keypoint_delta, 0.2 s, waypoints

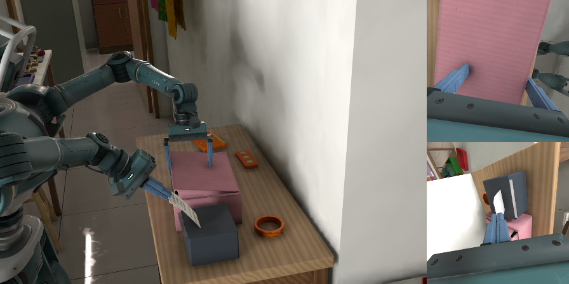R -149 620 1047, 71 69 15, -68 72 -14, 0. L -105 676 1309, 1 97 -26, -99 -2 -12, 110. Base. Camera 801, -2 42 91, 100 5 0

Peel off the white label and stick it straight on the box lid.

R503485500502498500496504499 L507514500486491500485508499 B500500500
